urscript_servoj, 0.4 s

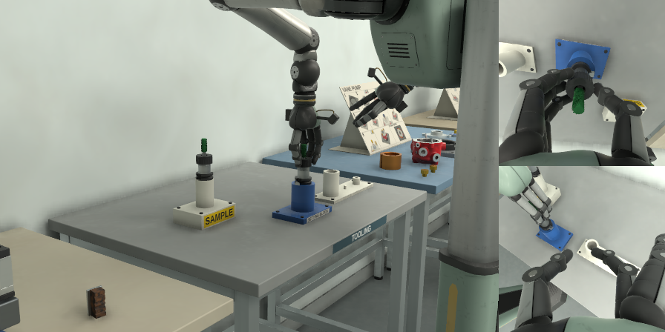R joints 55 71 -76 126 -32 -9 161, 488 -140 1100, 39 63 -67, 85 -53 0, 28, tips 0 -23 144, 23 103 129, 0 22 146, -23 102 130. L joints 95 20 -116 106 -65 -3 112, 457 74 1017, 0 0 -100, -46 89 0, 38, tips 0 25 145, 23 -21 145, 0 -30 147, -23 -19 146. Torso joints 921. Base. Camera -870 998 1369, 85 -48 -22, -50 -87 0
servoj([0.9557, 1.2351, -1.3197, 2.2025, -0.5667, -0.1619, 2.8097]) # right
rq_move(199) # right
set_thumb([0.000, -0.023, 0.144]) # right
set_index([0.023, 0.103, 0.129]) # right
set_middle([0.000, 0.022, 0.146]) # right
set_ring([-0.023, 0.102, 0.130]) # right
servoj([1.6549, 0.3441, -2.0330, 1.8553, -1.1299, -0.0496, 1.9575]) # left
rq_move(179) # left
set_thumb([0.000, 0.025, 0.145]) # left
set_index([0.023, -0.021, 0.145]) # left
set_middle([0.000, -0.030, 0.147]) # left
set_ring([-0.023, -0.019, 0.146]) # left
set_torso([0.921])
set_base([0.000, 0.000, 0.0000])

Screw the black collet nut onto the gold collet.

servoj([0.9542, 1.2339, -1.3207, 2.2007, -0.5650, -0.1622, 2.8076]) # right
servoj([1.7342, 0.2967, -2.1478, 1.8561, -1.0210, 0.0010, 1.1158]) # left
rq_move(209) # left
set_thumb([0.000, 0.018, 0.143]) # left
set_index([0.023, -0.020, 0.146]) # left
set_middle([0.000, -0.018, 0.144]) # left
set_torso([0.922])
set_base([0.000, 0.000, -0.0004])
